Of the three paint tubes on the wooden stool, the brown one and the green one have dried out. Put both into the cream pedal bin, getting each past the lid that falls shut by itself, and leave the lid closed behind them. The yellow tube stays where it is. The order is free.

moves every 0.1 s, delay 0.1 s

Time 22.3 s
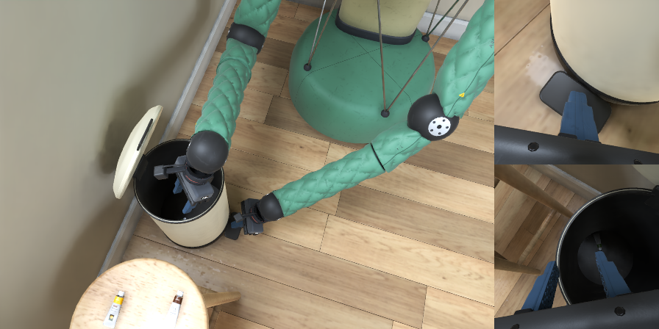C566 R459727322461590480454500589048e500723449 L488824334441581494490500599000e617707373

R505467462501490500500
R505472463503485498500
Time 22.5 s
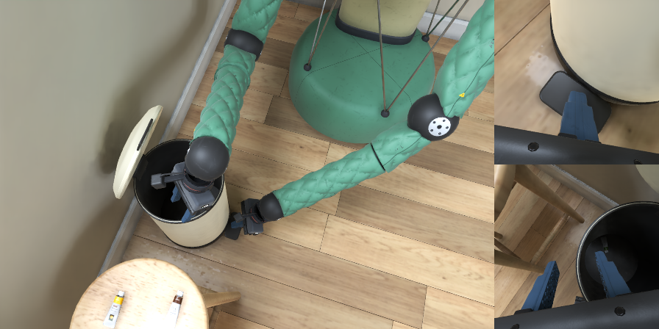C566 R460720314463590478448499585048e498720440 L488824334441581494490500599000e618707373

R504476461503482497500
R503479459503482497500
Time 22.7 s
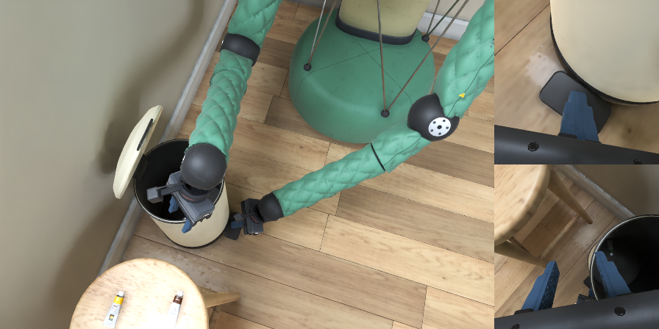C566 R461715304469592475435498576048e495716433 L488824334441581494490500599000e618707373

R504481458503482497500
R504482458504482497500
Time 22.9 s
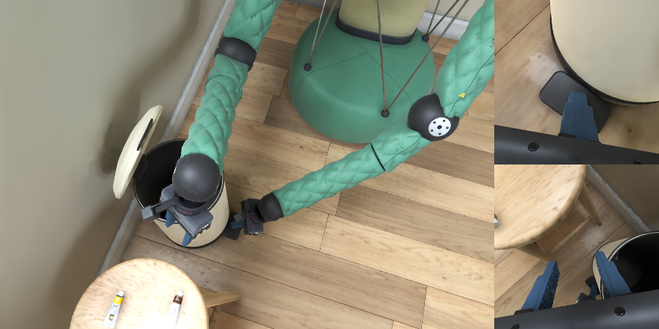C566 R461712297473593474428498569048e492711425 L488824334441581494490500599000e618707373

R504482458503482497500
R503484460503483497500
